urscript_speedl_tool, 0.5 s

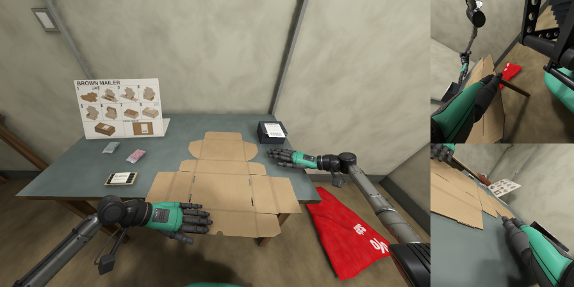R 315 531 420, -38 90 21, -78 -43 44, 30, tips 56 104 75, 27 144 97, 5 153 102, -18 145 98, -40 121 87. L -123 517 174, 9 97 21, -100 9 3, 30, tips 55 -104 75, 26 -144 97, 5 -153 102, -17 -145 97, -39 -122 86. Base. Camera 1298, 0 66 75, 100 1 0

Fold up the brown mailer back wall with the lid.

speedl(in_tool([0.000, 0.004, 0.002, 0.00, 0.00, 0.00]), a=5) # right
rq_move(176) # right
set_thumb([0.000, 0.000, 0.000]) # right
set_index([0.000, 0.000, 0.000]) # right
set_middle([0.000, 0.000, 0.000]) # right
set_ring([0.000, 0.000, 0.000]) # right
set_little([0.000, 0.000, 0.000]) # right
speedl(in_tool([0.004, 0.004, 0.057, 0.01, -0.08, 0.03]), a=5) # left
rq_move(177) # left
set_thumb([0.000, 0.000, 0.000]) # left
set_index([0.000, 0.000, 0.000]) # left
set_middle([0.000, 0.000, 0.000]) # left
set_ring([0.000, 0.000, 0.000]) # left
set_little([0.000, 0.000, 0.000]) # left
set_base([0.000, 0.000, 0.000])
